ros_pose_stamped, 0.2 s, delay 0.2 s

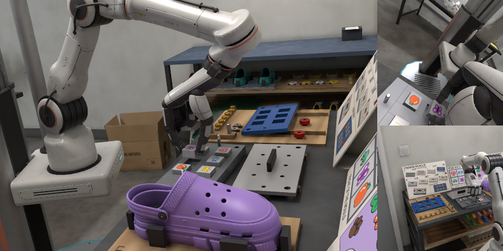R 446 -278 869, 0 0 -100, -90 43 0, 15, tips 22 41 176, 22 90 178, 9 64 89, -15 61 79, -31 60 72. Base. Camera 481 -1199 1224, -3 95 -31, 99 0 -11
pose: {position: {x: 0.4457, y: -0.2783, z: 0.8685}, orientation: {x: 0.536, y: -0.844, z: 0.001, w: 0.001}}
gripper: {position: 0.0148}
thumb: {thumb_x: 0.0220, thumb_y: 0.0410, thumb_z: 0.1760}
index: {index_x: 0.0224, index_y: 0.0900, index_z: 0.1778}
middle: {middle_x: 0.0093, middle_y: 0.0641, middle_z: 0.0888}
ring: {ring_x: -0.0146, ring_y: 0.0612, ring_z: 0.0793}
little: {little_x: -0.0312, little_y: 0.0596, little_z: 0.0721}
base: {forward: 0.0000, left: 0.0000, turn_left: 0.000}

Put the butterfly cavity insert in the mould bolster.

pose: {position: {x: 0.4449, y: -0.2789, z: 0.8530}, orientation: {x: 0.538, y: -0.843, z: 0.002, w: 0.002}}
gripper: {position: 0.0003}
thumb: {thumb_x: 0.0244, thumb_y: 0.0630, thumb_z: 0.1699}
index: {index_x: 0.0254, index_y: 0.0684, index_z: 0.1708}
middle: {middle_x: 0.0093, middle_y: 0.0635, middle_z: 0.0891}
ring: {ring_x: -0.0150, ring_y: 0.0617, ring_z: 0.0789}
little: {little_x: -0.0302, little_y: 0.0588, little_z: 0.0722}
base: {forward: 0.0000, left: -0.0002, turn_left: 0.000}
